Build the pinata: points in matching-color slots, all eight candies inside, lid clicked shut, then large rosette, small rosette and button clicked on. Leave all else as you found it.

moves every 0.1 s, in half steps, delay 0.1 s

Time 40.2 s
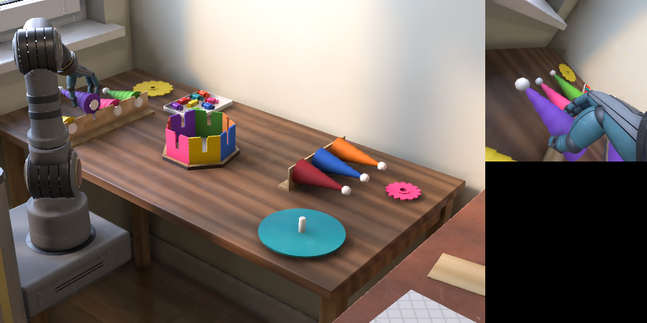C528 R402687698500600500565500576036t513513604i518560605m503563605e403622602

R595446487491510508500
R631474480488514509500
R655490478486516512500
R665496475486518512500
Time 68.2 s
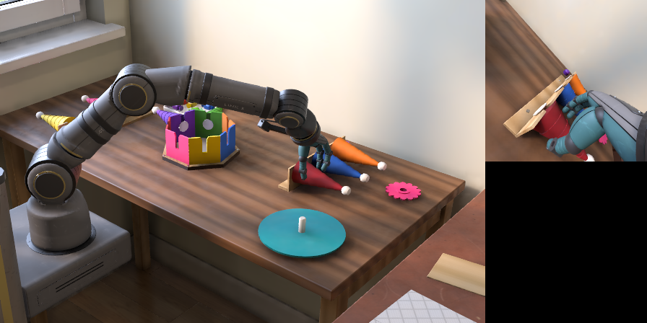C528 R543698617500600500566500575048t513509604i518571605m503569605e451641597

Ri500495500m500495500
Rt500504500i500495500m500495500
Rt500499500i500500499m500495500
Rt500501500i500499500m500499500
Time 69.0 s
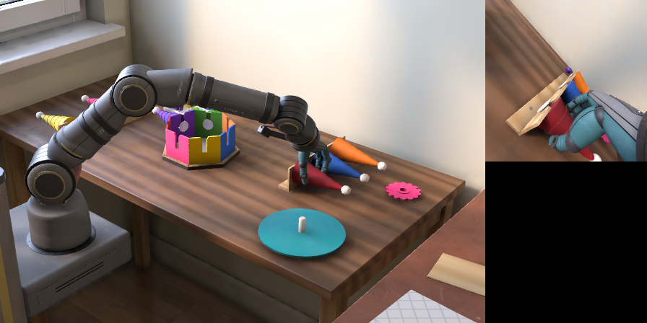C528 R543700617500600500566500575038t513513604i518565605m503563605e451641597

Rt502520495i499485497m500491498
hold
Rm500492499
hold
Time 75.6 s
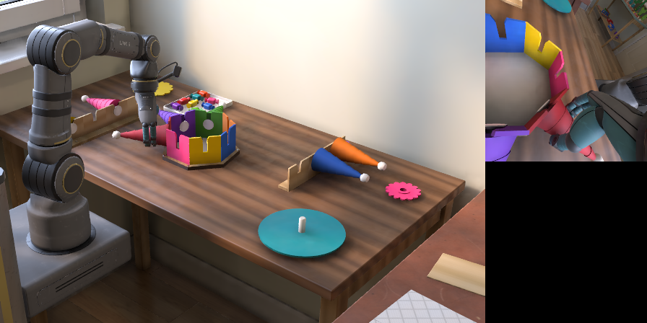C528 R450698665503593537497537407035t513515604i518564605m503562605e410623606

R503500500
hold
Rt501511498i500493499m500497499
R501498498t501500500i500499500m500499500
Rt500499500i500501500m500501500
Rt500499500i500502500m500502500
Rt500499500i500502500m500503500
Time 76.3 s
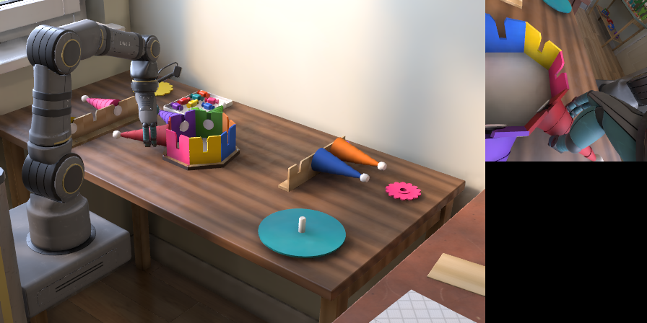C528 R450698665503593537497537407039t513512605i518565605m503563605e410623606

Rt500498500i500503500m500503500
Rt500492500i500508500m500508500
Ri500507500m500508500
R500498500t500495500
R501488496i500501500m500503500
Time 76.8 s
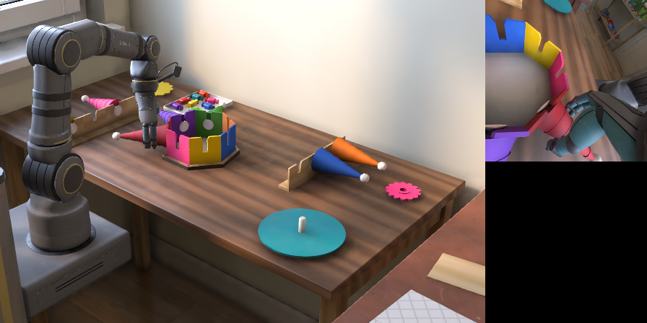C528 R450698665503593537497537407053t513506605i518572606m503570605e410623606

R500472490
R501444486
R500418487500498500500
R494412498497486500500
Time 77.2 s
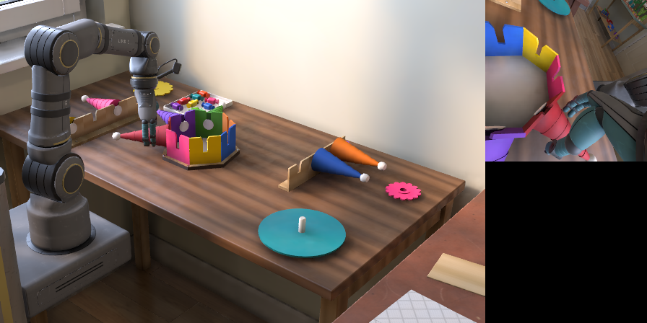C528 R450695663503593537497537407056t513505605i518574606m503573605e409623604

R487424513497472500500
R478448531493454500500
R472470547490438500500
R467486556488426499500
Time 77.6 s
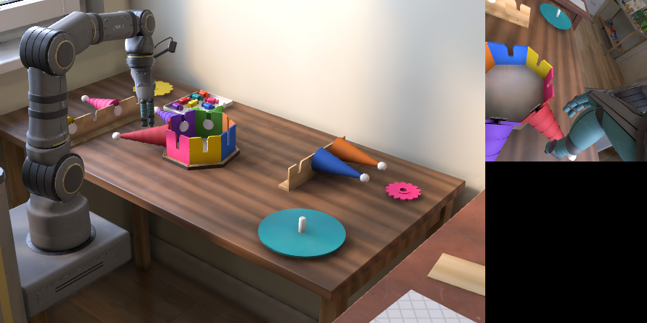C528 R448682664499593536509536407056t513505605i518574606m503573605e408623602

R465496559488422496500
R462500559489420494500
R461502561490420493500
R461502561490420493500
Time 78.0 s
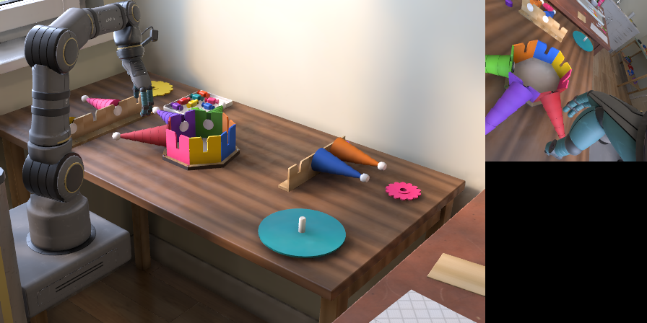C528 R442680673487596526547529417056t513505605i518574606m503573605e409623607

R461502561492420491500
R459502560492420491500
R461500558493420490500
R461502558496420489500
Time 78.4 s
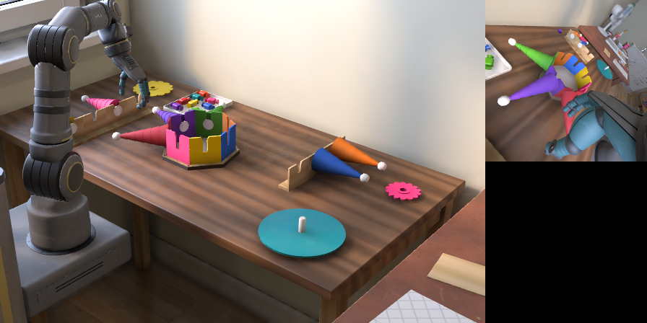C528 R435681683482597514580522445056t513505605i518574606m503573605e408624611

R461502558497420488500
R459500560499420489500
R458500558500420487500
R458500558501420488500
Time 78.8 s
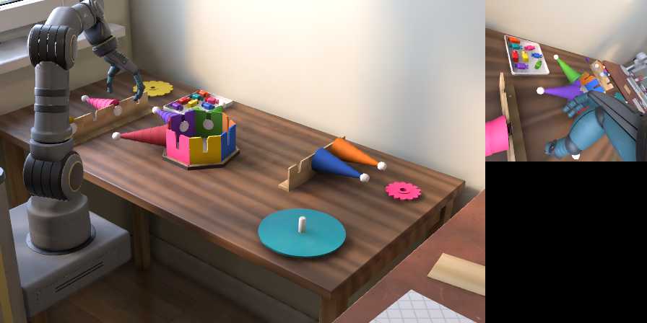C528 R429681691484599504597516480056t513505605i518574606m503573605e407625613

R459502557503420487500
R459502557504420488500
R459504557506420489500
R460506555506422489500
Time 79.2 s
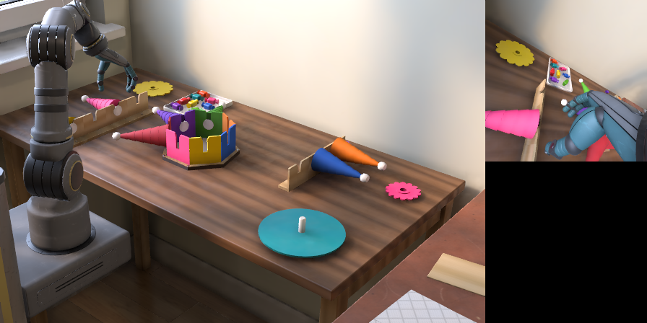C528 R423681700491600498596509525056t513505605i518574606m503573605e407625614

R463510552507426490500
R468518541508438493500
R477524530506454495500
R488524519504474498500
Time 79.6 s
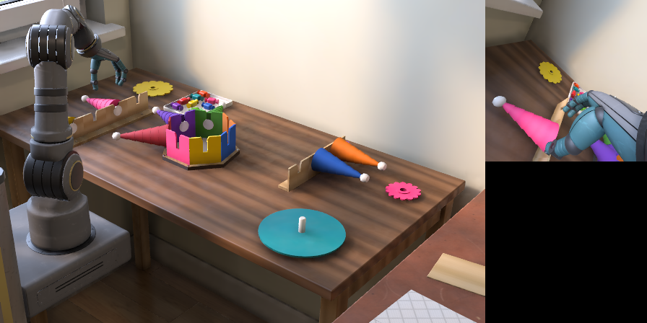C528 R416683709498600498577503564056t513505605i518574606m503573605e406625614

R496518509
R500510503502496501500
hold
hold
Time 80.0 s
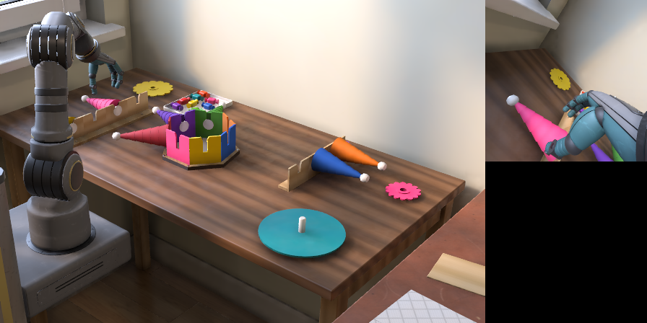C528 R414687713500600500566500575056t513505605i518574606m503573605e407625614

hold
hold
R503512500
R503528500
R501550498
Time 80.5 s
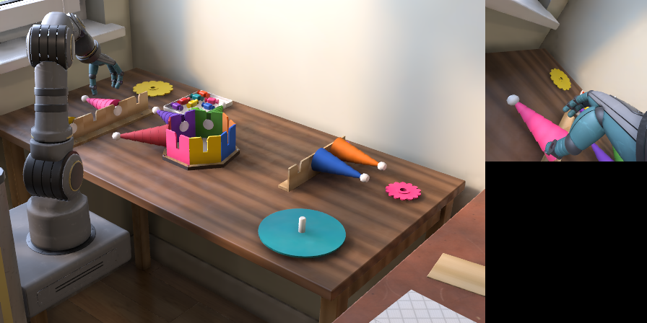C528 R414687713499600500566500575056t513505605i518574606m503573605e406625614

R501562498t500503500i500498500m500497500
R501562498498500499500t500505500i500496500m500495500
R501552498
R500532500t500504500i500496500m500495500
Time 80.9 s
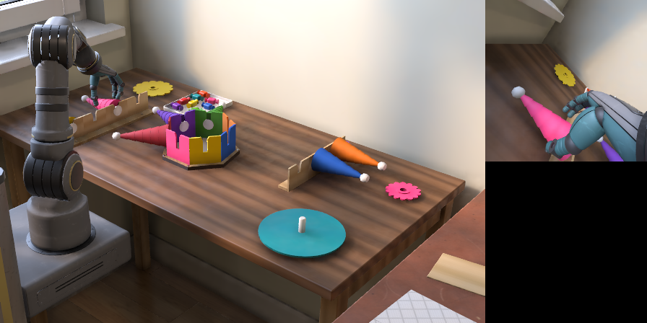C528 R414694713500600500566500575054t513506605i518573606m503572605e407625616

Rt500504500i500495500m500495500
Rt500504500m500495500
Rt500504500i500495500m500501500
Rt500504500i500495500
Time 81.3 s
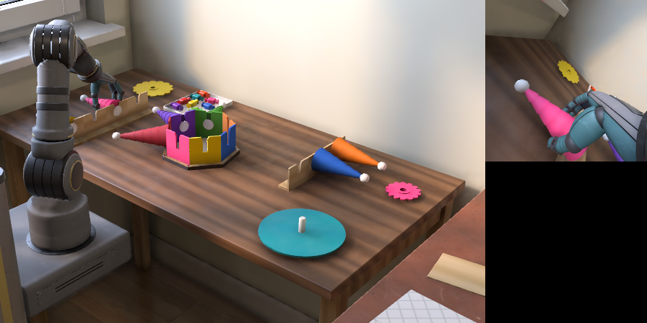C528 R414700713500600499566500575042t513511605i518566606m503566605e407626618

Rt500499500i500494500
Rt500500499i500499500
Rt500508499i500495499m500497500
Rt501516497i500490497m500494499
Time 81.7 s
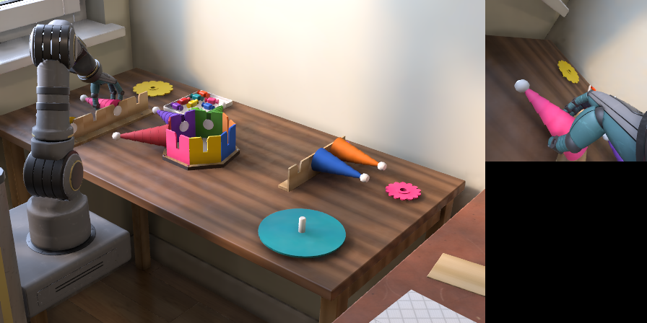C528 R414700713500600499566500575041t513512605i518563606m503568605e407626618

Rt501521496i499486497m500493499
Ri499487497
Rt501520496i499486497m500493499
hold
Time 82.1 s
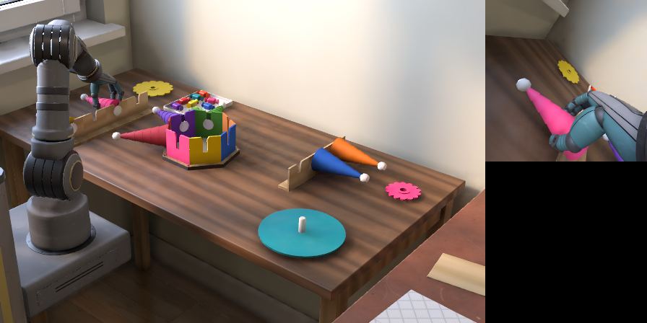C528 R414700713500600499566500575036t513515604i518561605m503566605e407626618

hold
R503488500
R503474500
R502456497
R502442497
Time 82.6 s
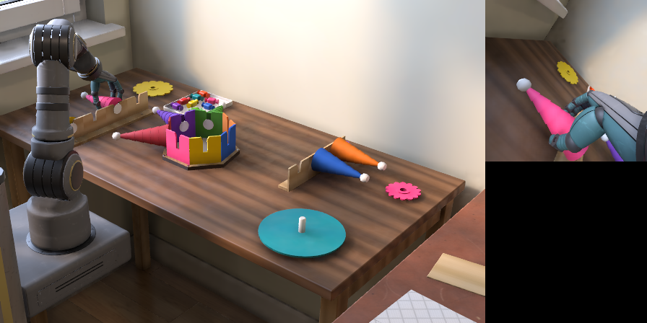C528 R414699713500600499566500575036t513515604i517561605m503565605e407626617

R502418497
R506396492500496500500
R518400473498486503500t499521495i500484496m500492498
R531430456494472505500t501510497i500493498m500494499
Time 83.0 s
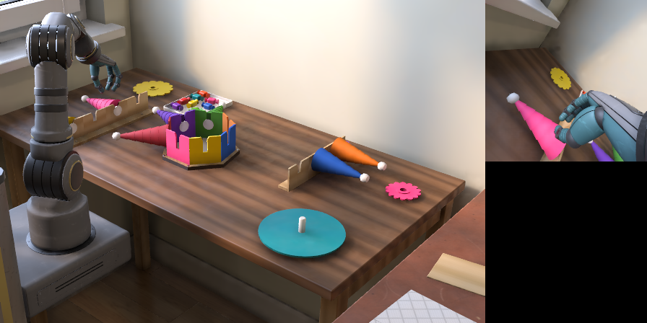C528 R414685712500600499565500576010t514531601i517549603m503559604e406625614

R549460429487456507500t499490504i501507503m500500501
R546480437488460506500t499491505i500505504m500498502
Rt499494504i500503503m500498502
R511498486498488503500t500502501i500497501m500496501
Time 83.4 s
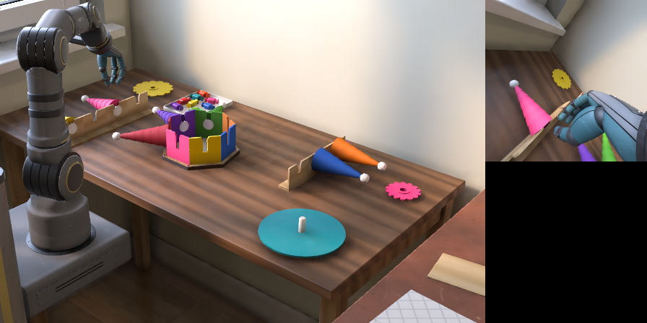C528 R420678702497600494548507587014t513527604i518552605m503556605e405623604

Rt500506500i500494500m500494500
Rt500506500i500494500m500494500
R503500500t500505500i500493500m500494500
Rt500505500m500494500
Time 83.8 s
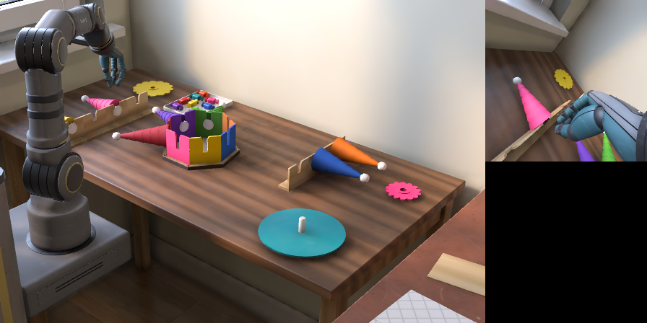C528 R421678701496600493545508589003t513533605i518546606m503550606e405622602

Rm500494499
R502500501500502500500t500497499i500504499m500501499
R497504508501506498500t500490500i500510500m500508500
R490508520504514498500t500485500i501514500m500512500
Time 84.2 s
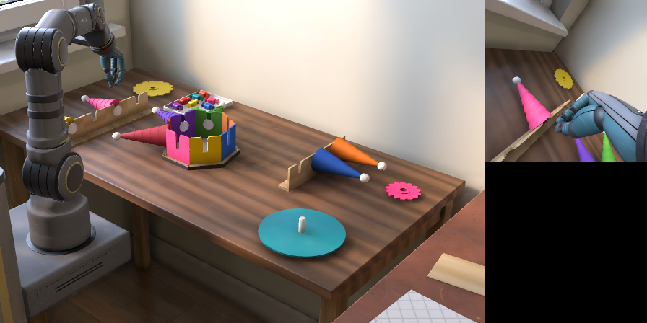C528 R421678701496600493545508589000t513534605i518544606m503545605e405622602

R479520537508528496500t500482500i500517500m500516500
R474530548512538494500t500482500i500519500m500517500
R476540545510536493500t500481499i499519499m500519500
R482538534509526494500i500514500m500514500
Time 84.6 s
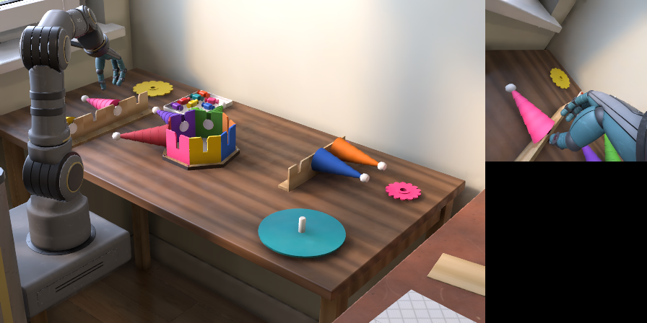C528 R418682707498600497559503581040t513513605i518566606m503565605e406623607

R491530518
R497518508503506500500t500496500
hold
hold
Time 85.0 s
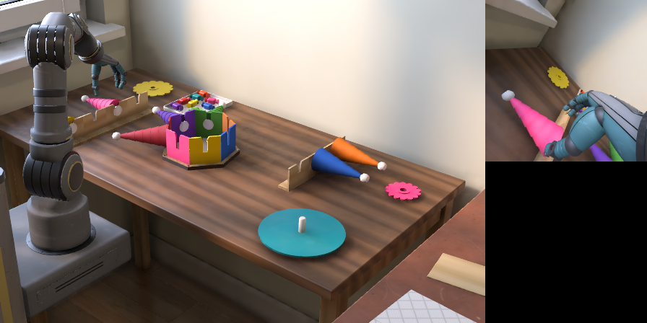C528 R416686711500600500566500575062t513502604i518577606m503576605e406624612

hold
R503500500
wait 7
R501512498
R501526498
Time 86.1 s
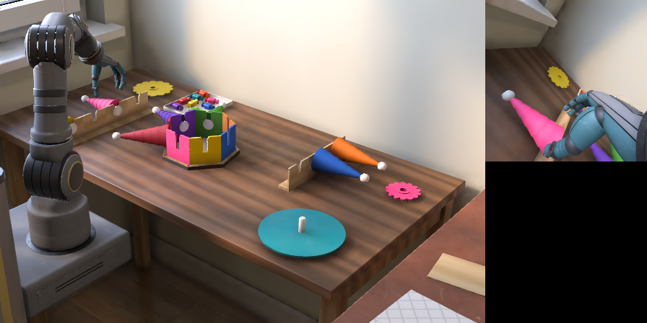C528 R416687711500600500566500575062t513502604i518577606m503576605e406624612

R501548498
R501562498t500503500i500499500m500497500
R501562498t500505500i500496500m500495500
R501550498t500505500
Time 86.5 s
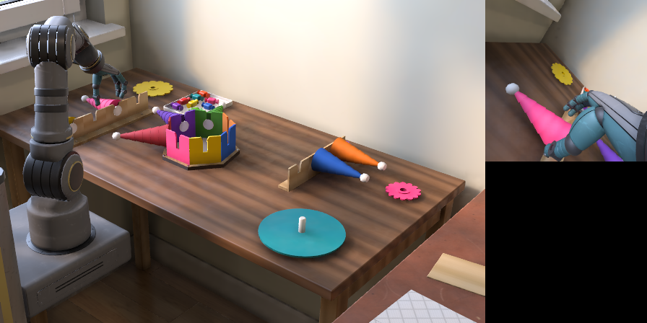C528 R416694710500600500566500575060t513503604i518576606m503575605e407624613

R503530500t500505500i500496500m500495500
Rt500505500i500496500m500495500
Rt500505500i500496500m500495500
Rt500504500i500496500m500501500
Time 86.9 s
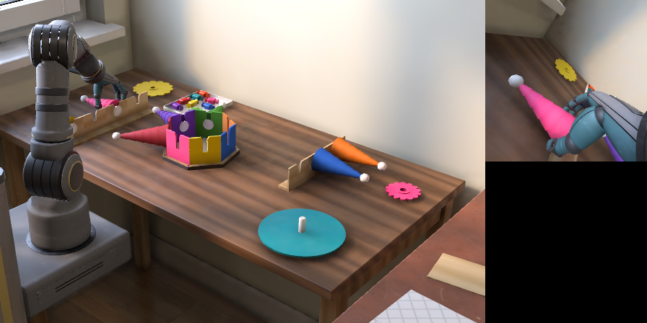C528 R416699710500600500566500575050t513508604i518572606m503570605e407625615

R501500498t500499500i500496500m500501500
Rt500499500i500495500
Ri500495500
Rt500501500i500499500
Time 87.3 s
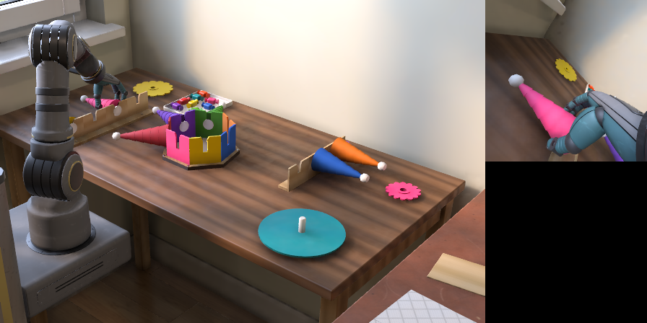C528 R416700710500600500566500575047t513509605i518567606m503571605e407625615

Rt500509499i500495499m500497499
Rt501517498i499490498m500494499
Rt501521496i499487497m500493498
Rm500493499
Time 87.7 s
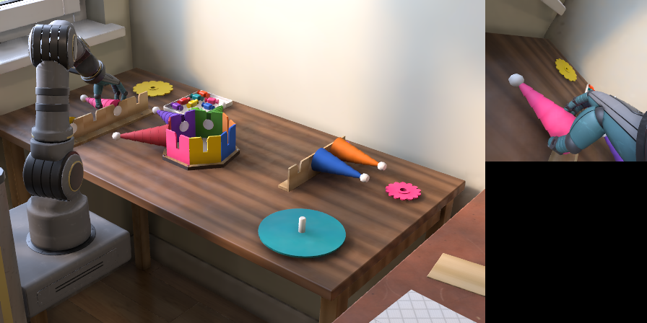C528 R416700710500600500566500575043t513512604i518565605m503569605e407625615

Rt501521496i500485497m500492499
Rt501520496
hold
hold
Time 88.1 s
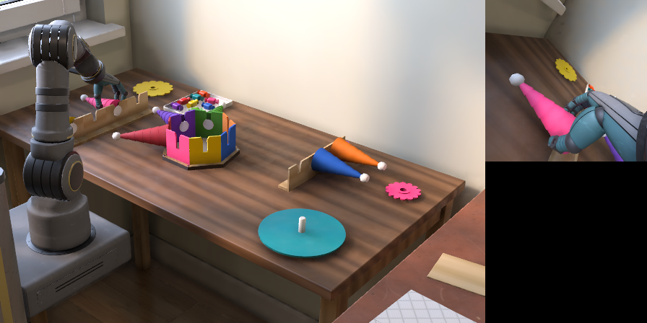C528 R416700710500600500566500575041t513513604i518564605m503568605e407625615

R500490500
R500480500
R500468500
R501462498
R503458500
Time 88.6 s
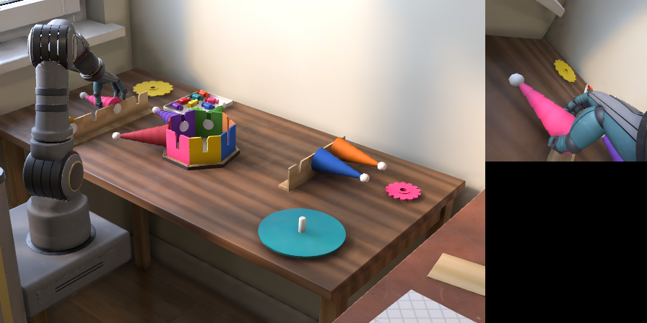C528 R416697710500600500566500575041t513513604i518564605m503568605e407625615

R501452498
R503436500
R505420494497496500500
R517420478495484504500
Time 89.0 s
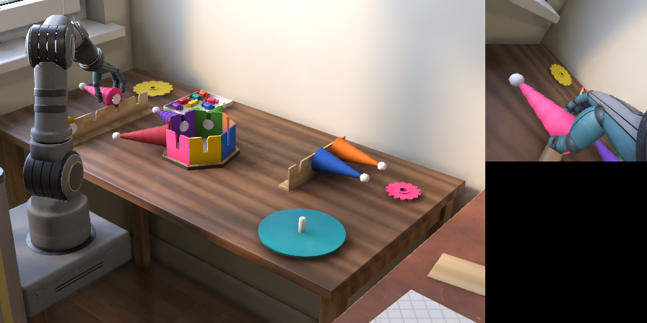C528 R416691710500600500566500575041t513512604i518564605m503568605e407624612

R533436457491470506500
R550462432487454507500
R563480415483442509500
R571492404480432510500
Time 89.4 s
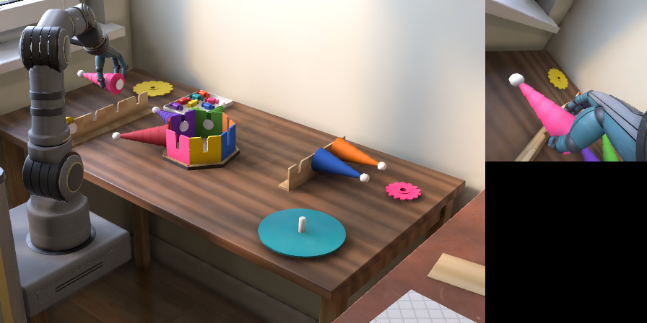C528 R420679705498600496555505583041t513512604i518564605m503568605e405623605

R575496399478428509500
R573498398477426507500
R572500396476428505500
R572500396476428502500
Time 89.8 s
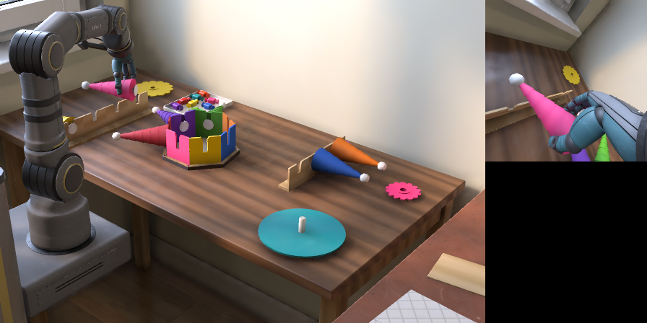C528 R431678688497599483520517597041t513512604i518564605m503568605e404622597

R572500396473428499500
R570500395472426497500
R572500394474426495500
R570502392474426491500
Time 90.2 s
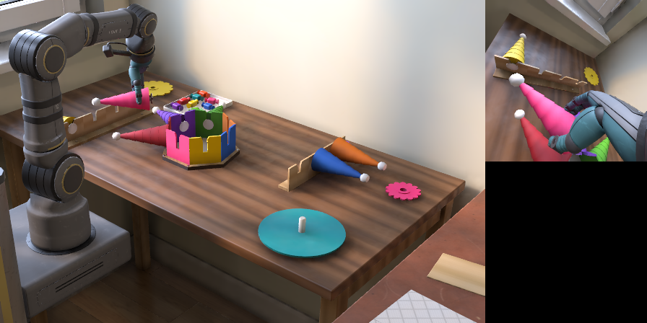C528 R443678671507595471480530593041t513512604i518564605m503568605e405622595

R570502392476428489500
R566504397477432487500
R559506407480438487500
R547512425486450489500
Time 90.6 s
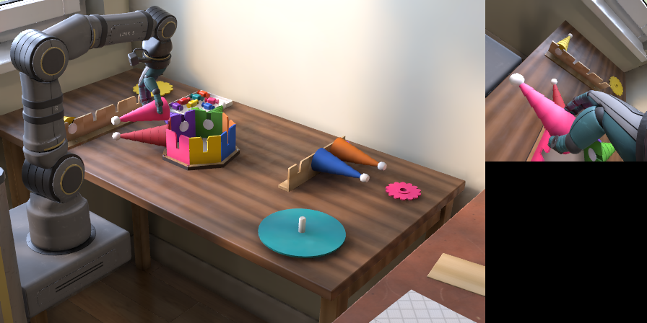C528 R454678654525591466448542574041t513512604i518564605m503568605e406622595

R533518447489466491500
R520518470494480495500
hold
R505506496
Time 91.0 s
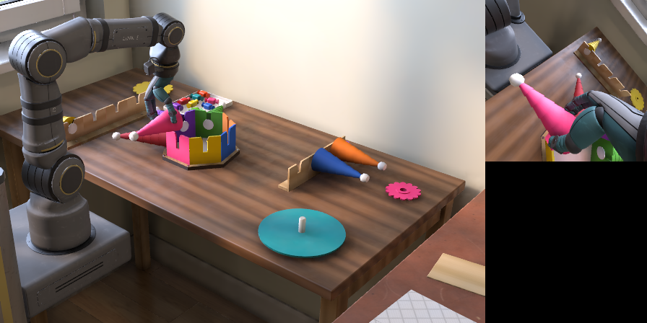C528 R460680644537587468435549558041t513512604i518564605m503568605e405622593

hold
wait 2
R500500500
hold
hold
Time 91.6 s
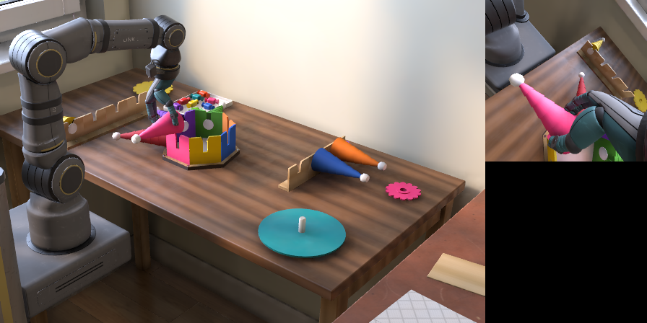C528 R461681643538587468434550556041t513512604i518564605m503568605e405622593

hold
R500508503501502498500
R502518504502504497500
R502526507
R504528508502504497500
R504530505
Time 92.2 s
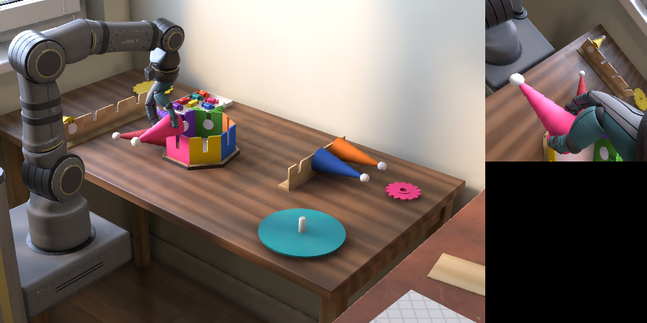C528 R461682643539587468435550558041t513512604i518564605m503568605e405622593

R502530504
R502534501
R502536501
R501546498
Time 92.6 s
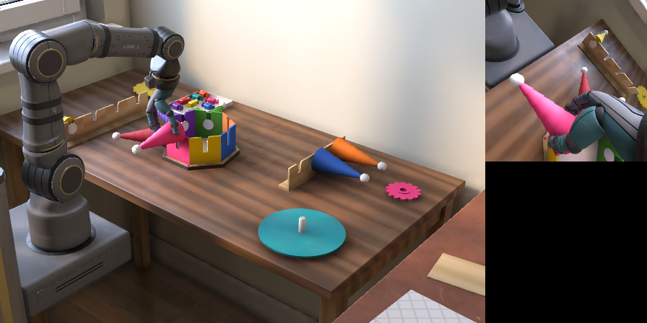C528 R461688644539586468437550559041t513512604i518564605m503568605e405622594

R501552498
R501550498
R501540498
R500524500
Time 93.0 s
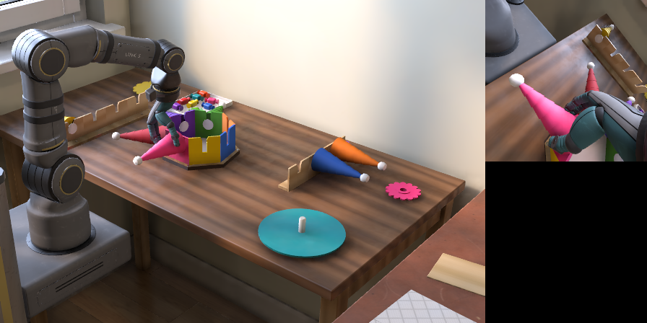C528 R461696644539586468437550559041t512512604i518564605m503568605e406622595

hold
R500504500
hold
hold
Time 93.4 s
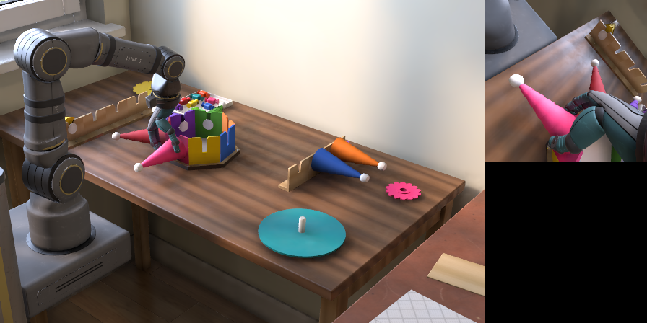C528 R461699644539586468437550559041t512512604i518564605m503568605e407622596

Rt501512498i499493499m501496499
R500498500t500501500i500499500m500499500
Rt500499500i500501500m500501500
Rt500499500i500502500m500502500
Rt501499500i500502500m500502500
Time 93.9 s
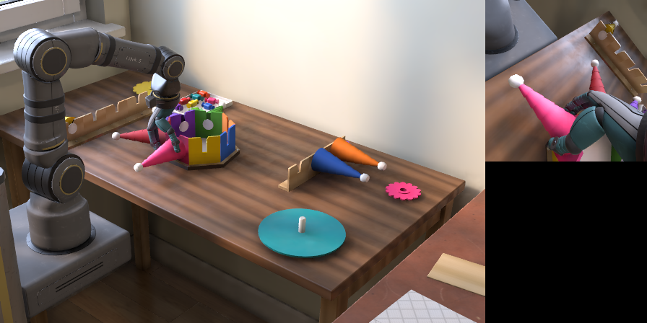C528 R461699644539586468437550559044t512510604i518565605m503569605e407622596

Rt501498500i500502500m500503500
Rt501492500i500508500m500507500
Rt500492500i500509500m500507500
R499494502t500494500m500504500
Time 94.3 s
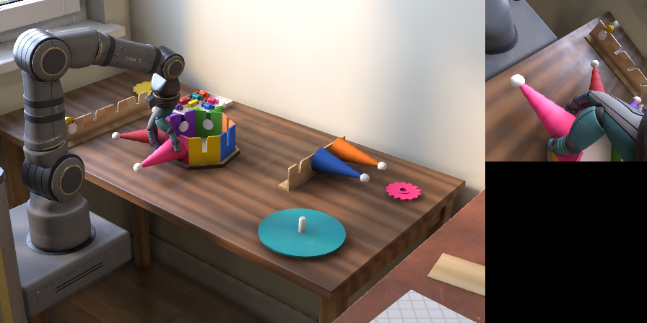C528 R461699644539586468437550559051t513507604i518569605m503573605e407622595

R492480507
R486454512
R485420513
R489404511
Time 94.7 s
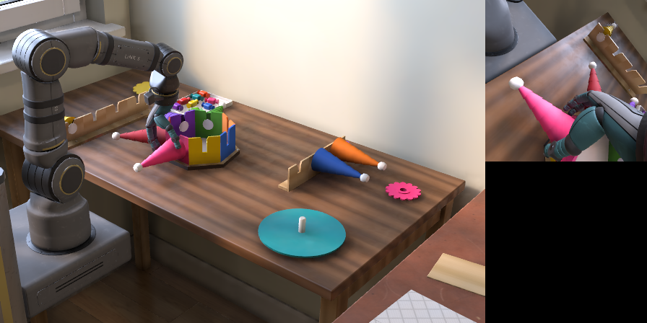C528 R460697645539586468437550559062t513502604i518576605m503577605e406622595

R494412505
R498438503
R500466500500500500500
hold
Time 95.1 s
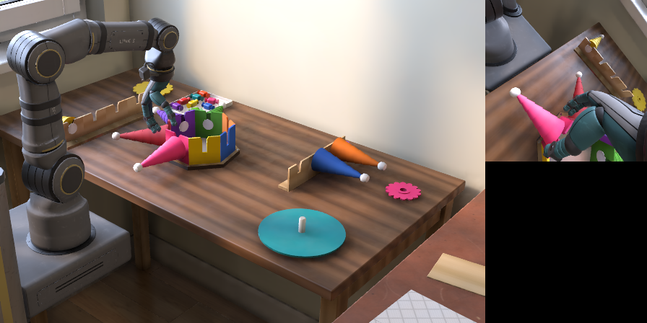C528 R458682646539586468437550559063t513501604i518576605m503577605e404622593

hold
hold
hold
B500497500
B500488500
